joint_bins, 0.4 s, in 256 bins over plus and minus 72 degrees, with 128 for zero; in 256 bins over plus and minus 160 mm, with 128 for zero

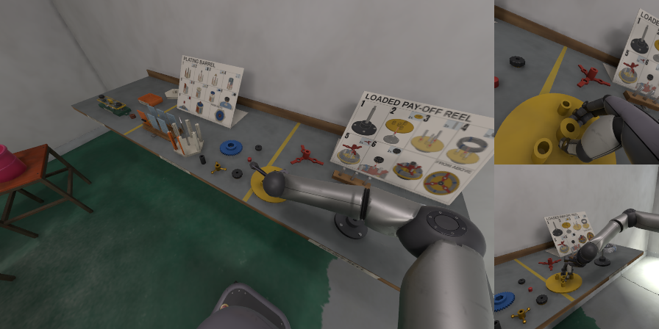R joints 99 6 69 99 50 70 -43, 501 154 25, 15 39 -91, 93 -37 -1, 21, tips 12 23 104, 20 57 105, 6 56 106, -8 34 51. Torso joints 716. Base. Head 32 48. Camera 119 41 548, 57 35 -74, 52 -85 0

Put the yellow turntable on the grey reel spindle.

142 142 135 141 142 135 124 18 129 135 125 128 125 127 127 125 127 128 128 126 128 128 128 128 128 128
